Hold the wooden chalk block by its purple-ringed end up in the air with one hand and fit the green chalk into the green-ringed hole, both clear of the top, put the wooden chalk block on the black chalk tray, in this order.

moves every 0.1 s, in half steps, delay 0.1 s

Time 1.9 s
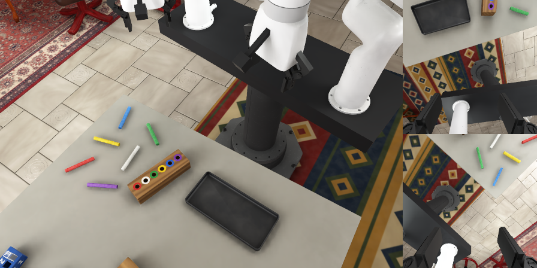C555 R459628425502600493401501487089e485561533 L529626375495600500436497577089e626564426

hold
R499506494497498499500 L492506497498500501500
R495518485492494497500 L479516494495500504500
R489538468485490496500 L457534490490500512500
R482558451477484494500 L437550484484500517500
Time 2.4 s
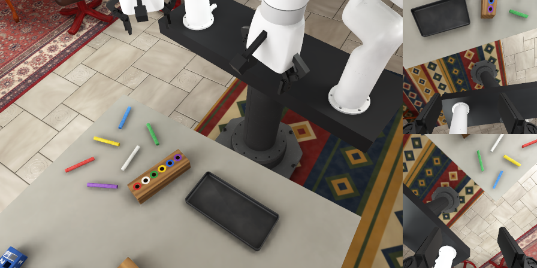C555 R458630423503599490401502485089e485561532 L527628374494600499436497577089e625563425

R483572435469480491500 L419564480479500521500
R478580428466476490500 L411572477477500525500
R477580426464476491500 L406572477476500528500
R476582425464476491500 L405572475476500528500
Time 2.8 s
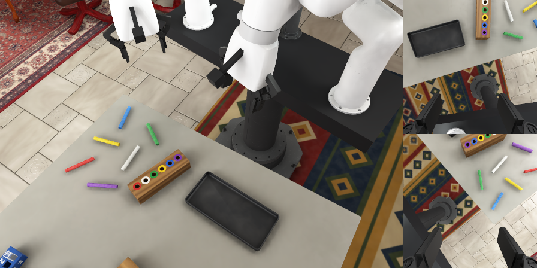C555 R455643411512596473404503471089e483561526 L512640370481597486437499577089e619562424

R475584430467482492500 L405572475477500527500
R477580431471484494500 L408570476478500524500
R478566442478488495500 L413568478481500520500
R485548456483492497500 L417562481485500519500
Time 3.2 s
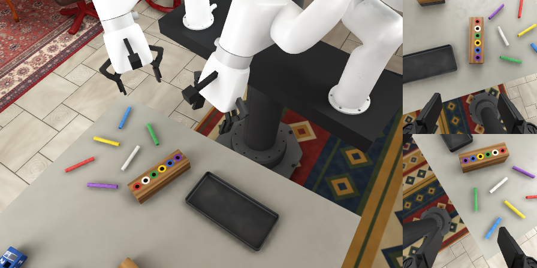C555 R450659398521588458409501458089e479564513 L494653365467590473437500577089e605561419

R491526473490496498500 L434552483489500514500
R498510487 L453538490492500511500
L471522494
hold
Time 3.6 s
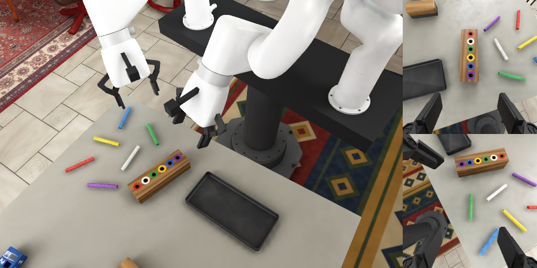C555 R449664393523585454411500455089e477566505 L482663363460585467436501577089e591563413

hold
hold
hold
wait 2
R503508496500500500460 L497510495501500502479
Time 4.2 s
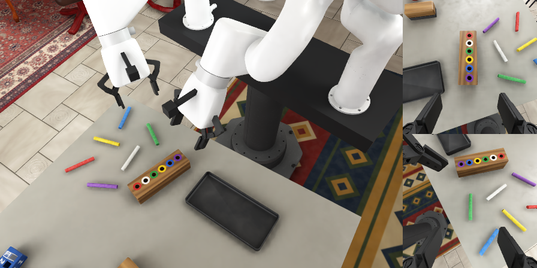C555 R449664393523585453410500456089e477566505 L481663362459585466437500577089e589563412

R505520491500500500460 L495522489
R508536485500500500460 L491540482500500500500
R508544480500502500460 L486548480
R509548478500502500463 L482550482
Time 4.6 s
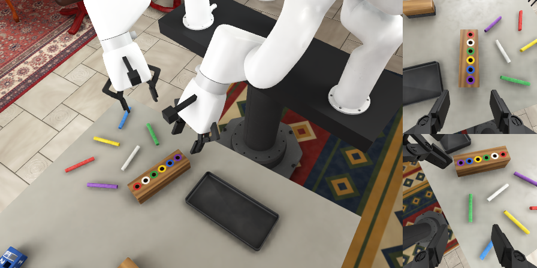C555 R449667392523585454410500456063e476567502 L481667360459585466436500577068e586564410

R506550477 L483548479
R507546479 L482540482
R506538481 L483536488
R507530488 L487528491
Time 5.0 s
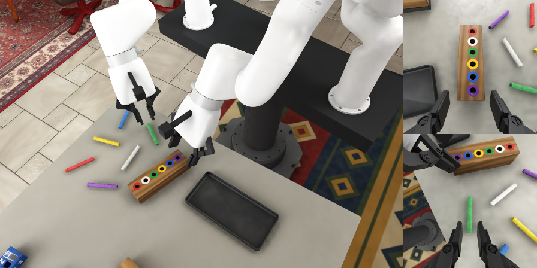C555 R451676387523585454410500456026e475571495 L477676357459585466437500577068e577568406

R506524490 L490518489
R503518492 L496510495
R502514495 L497502499
L500502500
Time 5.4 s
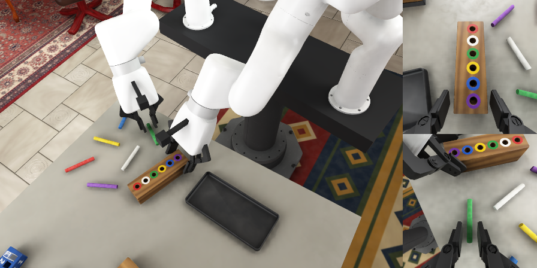C555 R452681385523585453410500456026e474574492 L475680355459585466437500577068e573571404

hold
R500500500
R500500500500500500474 L500498500500500500460
L500498500500500500460
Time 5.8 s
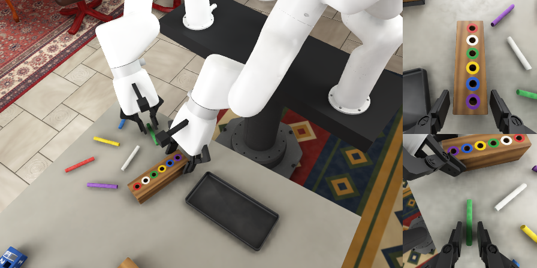C555 R452682385523585453410500456026e474574491 L475680355459585466437500577068e573571404

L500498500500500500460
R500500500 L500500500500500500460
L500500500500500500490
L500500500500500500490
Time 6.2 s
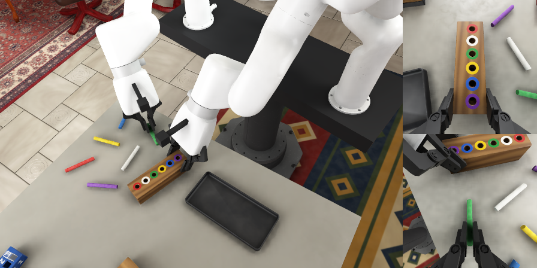C555 R452682385523585453410500456009e474574491 L475680355459585466437500577049e573571404

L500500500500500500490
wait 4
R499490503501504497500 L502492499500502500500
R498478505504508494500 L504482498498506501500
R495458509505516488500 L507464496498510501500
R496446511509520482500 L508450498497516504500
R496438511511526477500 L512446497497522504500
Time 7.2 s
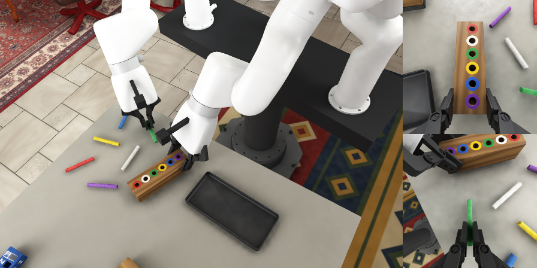C555 R452678386524585454408504461009e474573493 L476678355458585468439500580049e575570404

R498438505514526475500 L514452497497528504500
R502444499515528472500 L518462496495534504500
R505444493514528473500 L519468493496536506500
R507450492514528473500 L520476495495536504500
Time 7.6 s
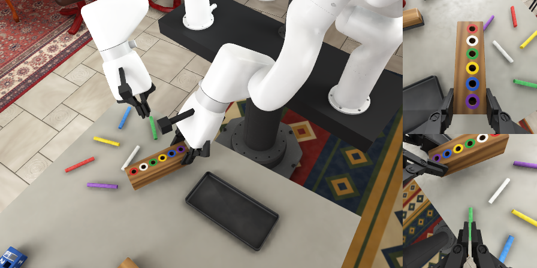C555 R452667387529585456405522479000e475570498 L478668355451583474454501589049e585566402

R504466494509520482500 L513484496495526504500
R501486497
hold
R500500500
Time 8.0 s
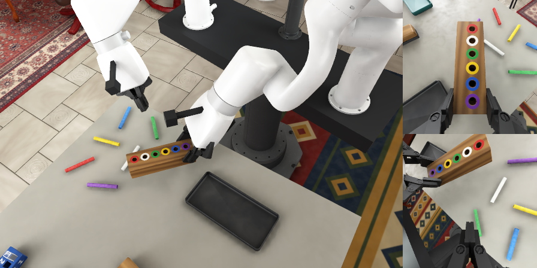C555 R452660386533584457406534494000e475569499 L481665354446582481471502596049e591566399

hold
R500500500500500500540
R500500504499498503540 L500498500
R500498509497496508540
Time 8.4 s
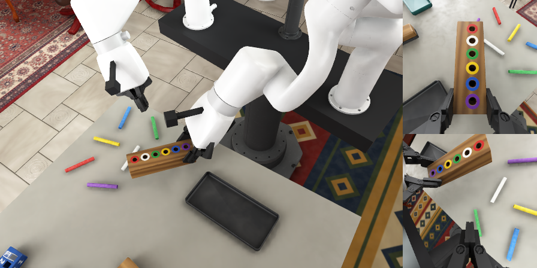C555 R452660386534584457406534494000e475569499 L481665354446582481470502596049e591566399

R500494518494492514540
R499490525491486522540
R496492533491484527540
R495494536490482529527
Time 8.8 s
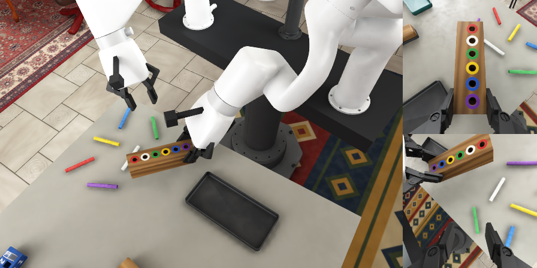C555 R452659389529585456404526488062e477567503 L481665354446582481470502596049e591566399

R499506538489482528500
R497522539490484525500
R499534534492488520500 L500500500
R498532523494492514500
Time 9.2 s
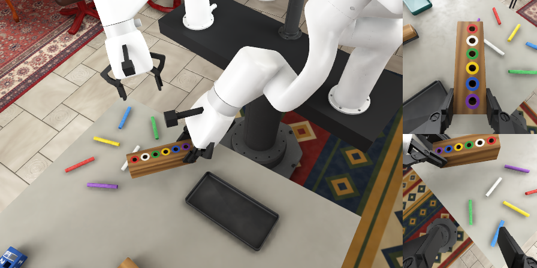C555 R452660396518586452403507475089e479564510 L481665354446582481470502596049e592566399

R497520513
hold
hold
hold
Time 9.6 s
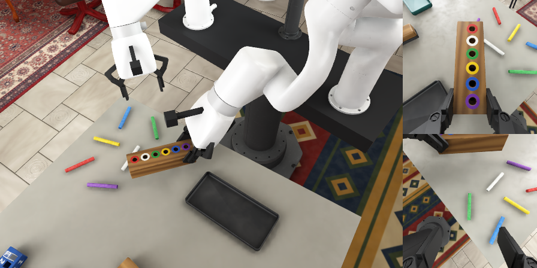C555 R451664399515586450404500472089e479564511 L481665354446582481470502596049e591566399

hold
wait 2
R502508495501500502460
R505518491501500502460
R508534485500502500460
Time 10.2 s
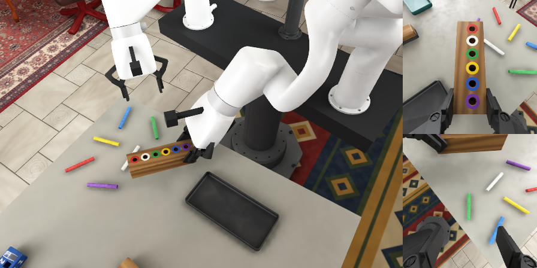C555 R451665399514586451404500472079e479564511 L481665354446582481470502596049e591566399

R508542480500504500460
R506548477500504500475
R508548476
R507540479
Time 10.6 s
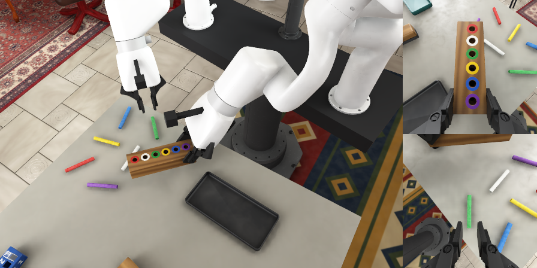C555 R453673395514586451404500474026e479566504 L481665354446582481470502596049e591566399

R505536484
R505528487
R504524489
R501518493
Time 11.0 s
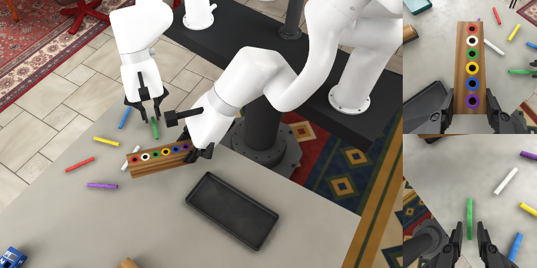C555 R454680392513586451404500474026e477570498 L481665354446582481470502596049e591566399

R501512493
hold
hold
hold
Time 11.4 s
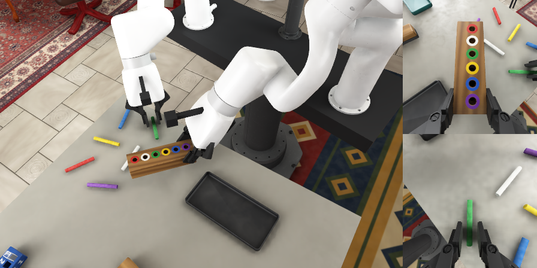C555 R454682391513586451404500474026e477571495 L481665354446582481470502596049e591566399

R500500500500500500474
hold
hold
hold
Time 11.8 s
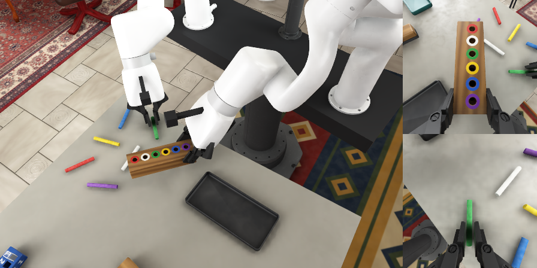C555 R454682390513586450403500474009e477571495 L481665354446582481470502596049e591566399

hold
hold
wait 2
R499490503501504497500 L503496501498506501500
R499478507503508492500 L506492499498512501500
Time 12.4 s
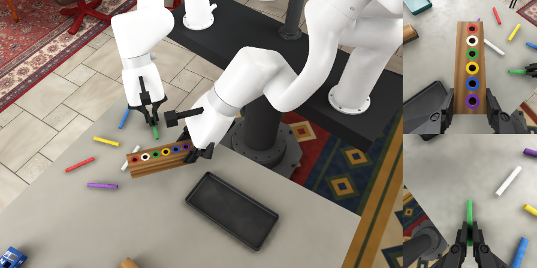C555 R454682391513586451403500474009e477571495 L481665354446582481471502596049e591566399

R498458510505516487500 L513486498497522504500
R496446511506520481500 L515480495498530505500
R497438508509524478500 L518474496496538506500
R497438504512526474500 L517470494496540506500
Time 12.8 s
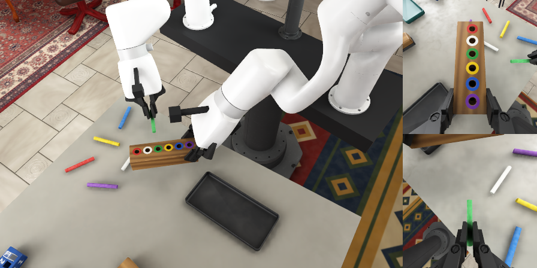C555 R454674392516586451402510485009e478568500 L484663354442581488486504599049e597566394

R503442496513528471500 L518470496496540506500
R505442491513528471500 L517472494496538506500
R505444488513530471500 L515478495495530504500
R505444487511530472500 L510484497497522504500
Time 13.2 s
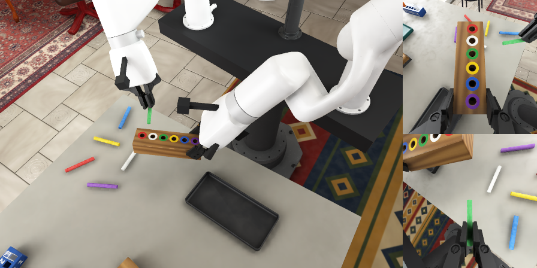C555 R454663392523586455404528505009e478566505 L487657353438578501511507599049e611571383

R505446487510530471500
R504446485510530471500
R504444485513530471500
R505444484513530471500
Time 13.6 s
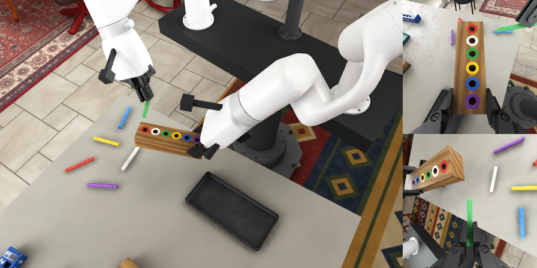C555 R455652389530584456414544526009e478566506 L488656353438578505518508598049e616574380

R506444486513530471500
R503446487510530471500 L500498500
R504444485510530471500
R504446485510530471500
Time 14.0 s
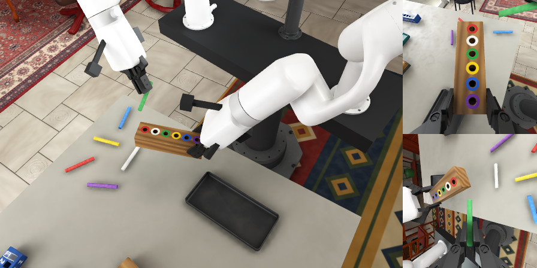C555 R456642386537582455431556546009e478566506 L488656353438578505518508598049e616573380

R505454484511530472500
R506464486513530471500
R507472483513530471500
R507484483511530472500
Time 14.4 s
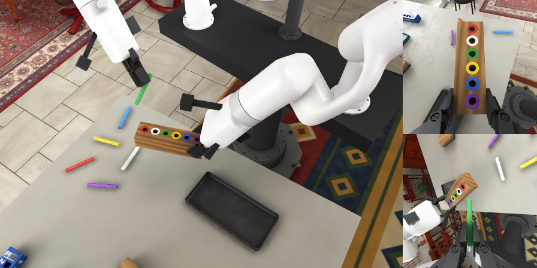C555 R457633383543578454454563563009e477566506 L488656353438578505518508598049e616573380

R507492483510530471500
R511492481510530471500
R511490481511530472500
R511492481511530472500
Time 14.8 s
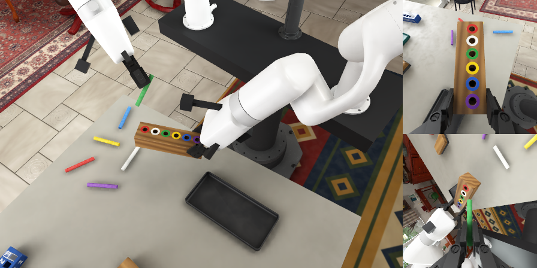C555 R459631380547573450480564574009e476567504 L488656353438578505518508598049e616573380

R509494482511530472500
R509494482510530471500
R509492482511530472500
R509492482511530472500
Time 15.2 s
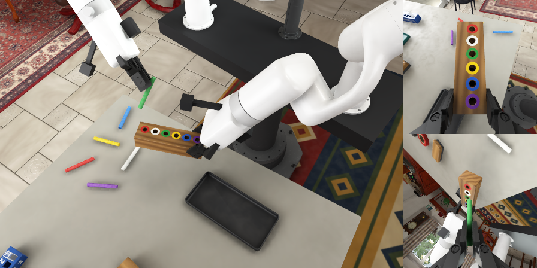C555 R460629376550567445508559580009e476567503 L488656353438578505518508598049e616573380

R509494482511530472500
R509492482510530471500
R509494482511530472500
R509494482511530472500
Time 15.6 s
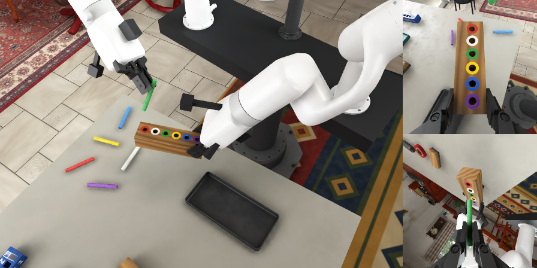C555 R462628373551562440534549580009e476567502 L488656353438578505518508598049e616573380

R513496480511530472500
R515500477511532472500
R520502472511530472500
R523506471511530472500
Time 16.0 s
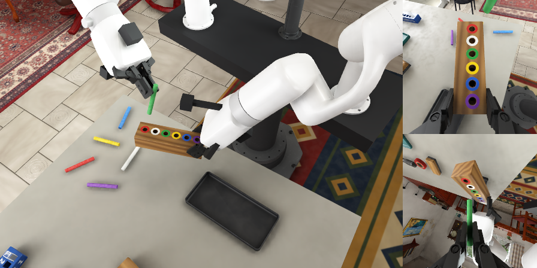C555 R465628369549558435558535574009e477568502 L488656353438578505518508598049e616573380

R522508472511528472500e515506486
R523512473510528475500e515506486
R518512478506522481500
R514514482505516487500
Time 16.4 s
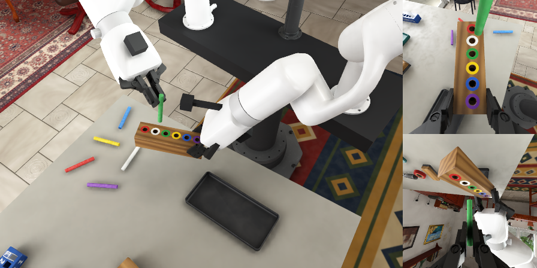C555 R469629363547554430575518564009e479569499 L488656353438578505518508598049e616573380

R507516488
R503514492
hold
hold
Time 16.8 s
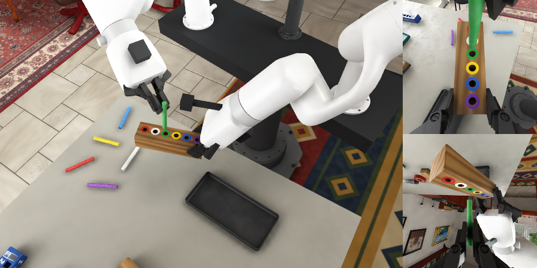C555 R470632361546553429579514560009e480570497 L488656353438578505518508598049e616573380

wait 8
R502502499
R503506501
R504510500
R503512501
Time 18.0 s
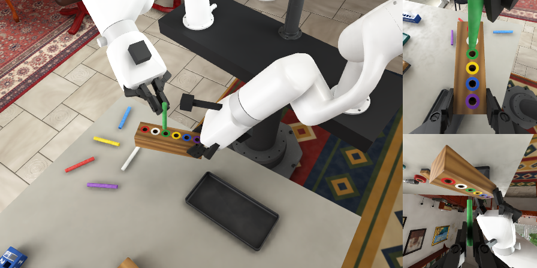C555 R470633361546553429579514560009e480570497 L488656353438578505518508598049e616573380

R500512500
R497512499
R497512499
R499510498
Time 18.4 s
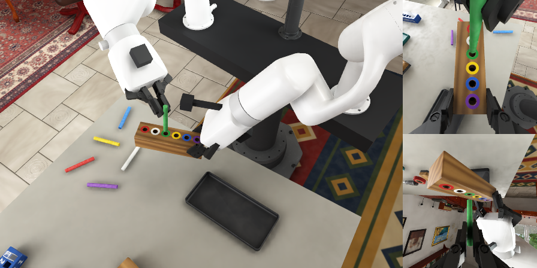C555 R470635361545553429579514560009e480570496 L488656353438578505518508598049e616573380

R500510500
R498512501
R498510501
R497506499
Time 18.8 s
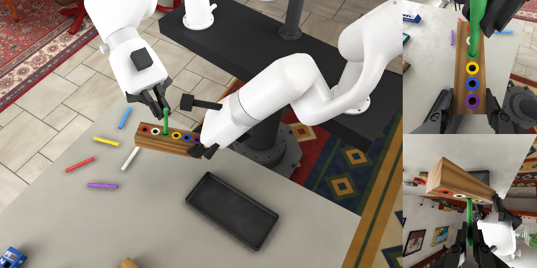C555 R470637361546553429579514560009e480571496 L488656353438578505518508598049e616573380

R500504500
R500504500
R500506500
R499508498
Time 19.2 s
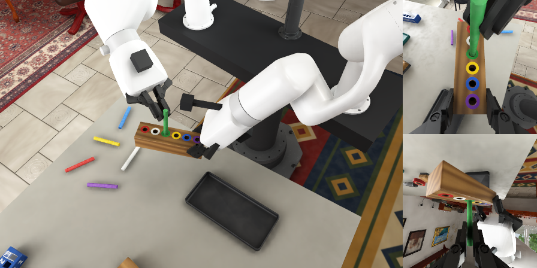C555 R470638361546553429579514560009e479571495 L488656353438578505518508598049e616573380

R499510498
R497510499
R498512501
R498514501
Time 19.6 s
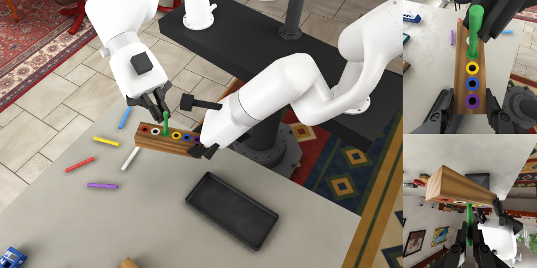C555 R470640361546553429578514560009e479571494 L488656353438578505518508598049e616573380

R500512500
R499512498
R497512499
R497512499
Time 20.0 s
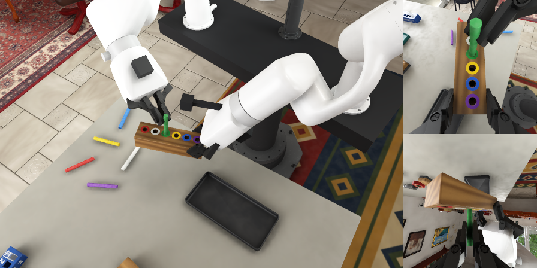C555 R470642361546553429579514560009e479572494 L488656353438578505518508598049e616573380

R497508499
hold
R500502500
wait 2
R500500500500500500519
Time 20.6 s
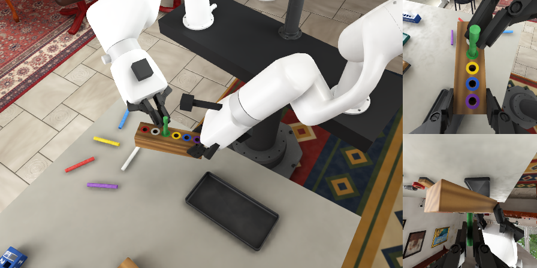C555 R469644361546553429579514560009e479572493 L488656353438578505518508598049e616573380

hold
hold
hold
hold
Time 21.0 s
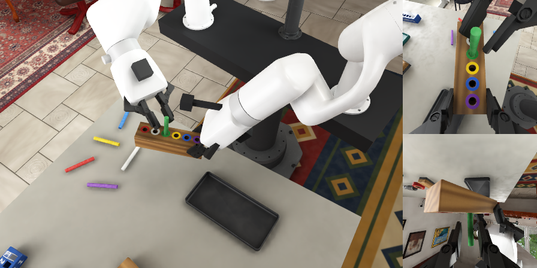C555 R469644361546553429579514560028e479572493 L488656353438578505518508598049e616573380

hold
R496500506
R489498514
R478498528
R470496539500500500512 L501500497
R462492550 L508504489500504500500
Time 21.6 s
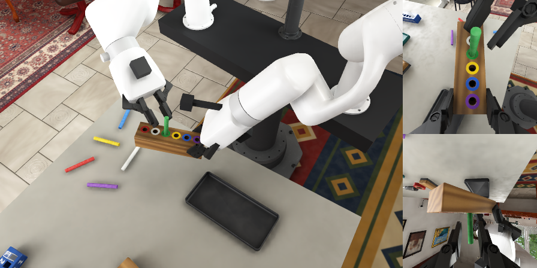C555 R468644363545553429579514560028e478571494 L488656353438578505518508598049e616573380

R458486554500500500531 L520508477502508499500
R451478560 L536514456503514496500
R451474564502500499535 L548518439502522495500
R453472563 L560524426501526493500
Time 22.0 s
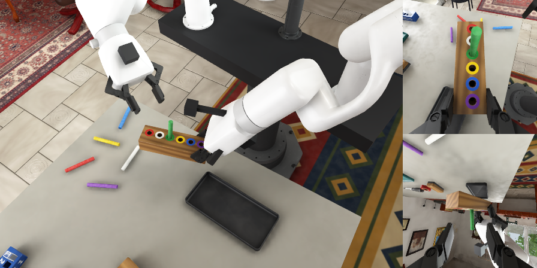C555 R460641373545553428579514560061e477568502 L491657349439579508523508597049e619576377

R453472559500500500519 L562526423503528492500
R466480548 L564528422503528492500
R476484532 L563526420503528492500
R490494516 L564528422503526492500
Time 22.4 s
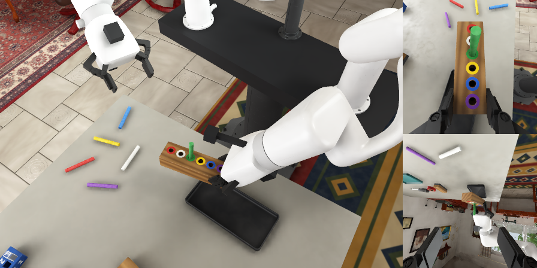C555 R451636384545553428579514560089e477564510 L503662334446582519540505591049e626586368

L561528424503524492500
R498500501 L554532433502522495500
R500500500 L542538446502518495500
L531542463501512497500
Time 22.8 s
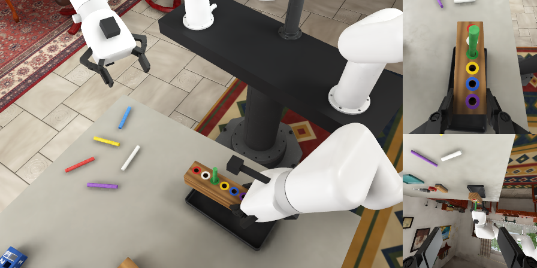C555 R450635387545553428579514560089e477564512 L514668320454584529555502583049e628594362

L518542478501506497500
L512536488
L505530491
L501520497
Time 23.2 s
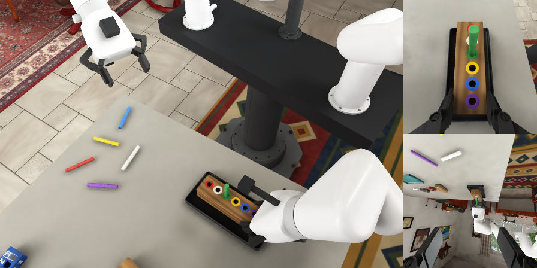C555 R450635387545553428579514560089e477564512 L519676314458585532560500580049e627598359

L500512500
hold
hold
hold
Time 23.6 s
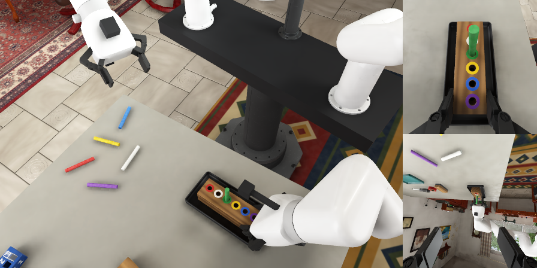C555 R450635387545553428579514560089e477564512 L519679314457585532560500580049e626599358

L500502500500500500519
hold
hold
hold
